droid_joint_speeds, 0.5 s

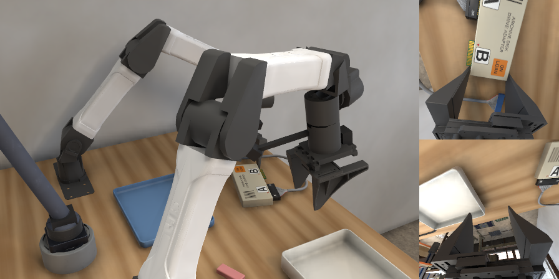R joints 19 27 72 73 95 29, 425 -170 914, 16 -4 -99, 17 98 -1, 75. L joints 12 42 76 64 71 83, 458 119 817, -11 -32 -94, -95 32 0, 75. Camera -42 -716 1379, 39 81 -45, 90 -44 -2

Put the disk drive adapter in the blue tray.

[0.13, 0.07, -0.11, 0.00, 0.10, 0.19, 0.00, 0.00, 0.00, 0.00, 0.00, 0.00, 0.00, 0.14]
